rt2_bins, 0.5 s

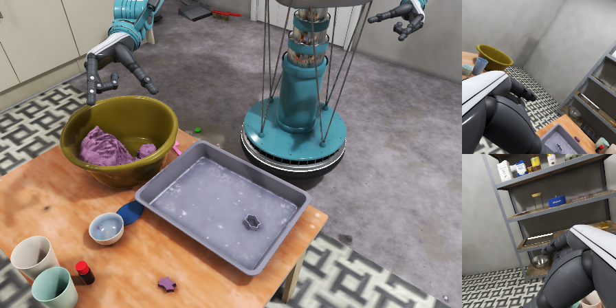R 605 -555 410, 81 35 -47, 49 -85 20, 72, tips 15 -12 123, 15 106 124, 6 44 74. L 313 98 368, 27 -93 -24, -96 -28 0, 72, tips 15 12 123, 16 -106 124, 6 -44 74. Camera 1152 -423 769, -71 9 -70, 12 99 0

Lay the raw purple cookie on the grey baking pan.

0 143 119 135 127 131 127 65 128 128 128 128 128 128 128 128 128 128 128 128 128 128 128 64 128 128 128 128 128 128 128 128 128
